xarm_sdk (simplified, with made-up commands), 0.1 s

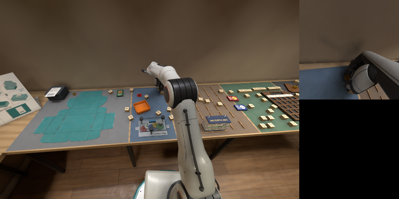R 835 94 797, 0 0 -100, 82 -57 0, 15, tips 21 47 177, 34 82 179, 9 84 178, -14 59 80, -31 59 73. Base. Camera 25 160 1433, 72 2 -70, 3 -100 0
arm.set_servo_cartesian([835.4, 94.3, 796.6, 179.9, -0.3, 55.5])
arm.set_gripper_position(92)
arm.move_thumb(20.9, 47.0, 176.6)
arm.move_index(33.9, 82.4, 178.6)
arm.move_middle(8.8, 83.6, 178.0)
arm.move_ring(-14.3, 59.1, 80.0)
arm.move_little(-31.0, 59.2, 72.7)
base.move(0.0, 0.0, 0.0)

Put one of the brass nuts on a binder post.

arm.set_servo_cartesian([835.3, 93.9, 822.5, 180.0, -0.2, 55.5])
arm.set_gripper_position(0)
arm.move_thumb(22.7, 59.1, 173.6)
arm.move_index(32.2, 75.3, 176.4)
arm.move_middle(8.7, 78.7, 176.1)
arm.move_ring(-14.2, 60.5, 79.5)
arm.move_little(-30.3, 58.9, 72.8)
base.move(-0.1, -0.1, 0.0)
